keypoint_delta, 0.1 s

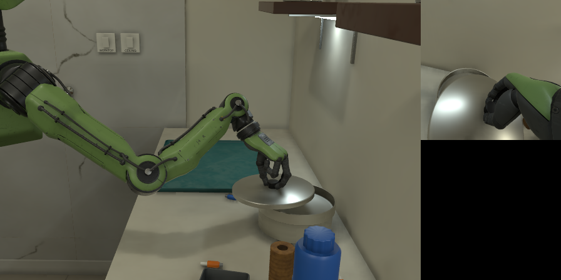R 168 455 1038, 5 100 -2, 86 -5 -51, 18, tips 14 30 124, 23 62 125, 5 64 125, -10 43 56. Base. Camera 585, 0 31 95, 100 -1 0

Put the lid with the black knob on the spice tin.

R531501498506500500480503515t501517495i499492498m500492497r500500500 B500500500
